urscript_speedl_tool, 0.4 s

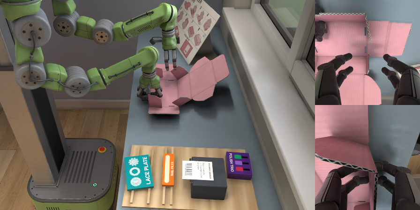R -37 879 1114, 2 99 15, -100 1 4, 0, tips 19 -4 128, 18 11 128, -18 12 128, -18 -3 129. L 64 780 1271, 10 99 0, 4 0 100, 73, tips 18 45 147, 18 -44 147, -18 -44 147, -18 45 147. Base. Camera 1623, 0 64 77, 100 0 0

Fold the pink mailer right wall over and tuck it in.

speedl(in_tool([0.000, 0.000, 0.000, 0.00, 0.00, 0.00]), a=5) # right
rq_move(255) # right
set_thumb([0.000, 0.000, 0.000]) # right
set_index([0.000, 0.000, 0.000]) # right
set_middle([0.000, 0.000, 0.000]) # right
set_ring([0.000, 0.000, 0.000]) # right
speedl(in_tool([0.003, -0.002, 0.033, 0.00, 0.00, 0.00]), a=5) # left
rq_move(107) # left
set_thumb([0.000, 0.000, 0.000]) # left
set_index([0.000, 0.000, 0.000]) # left
set_middle([0.000, 0.000, 0.000]) # left
set_ring([0.000, 0.000, 0.000]) # left
set_base([0.000, 0.000, 0.000])
